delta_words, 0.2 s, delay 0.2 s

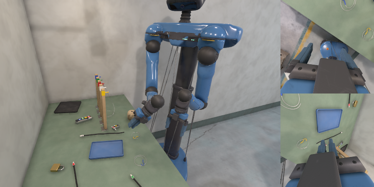R -25 532 698, -62 78 3, -74 -57 -36, 14. L 237 551 695, -15 98 -16, -71 0 71, 94. Base. Camera 700, 2 42 91, 100 -5 0

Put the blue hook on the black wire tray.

R right 13 down 11 near 20 tipnear 15 cw 25 tipright 3 L right 0 B500500500
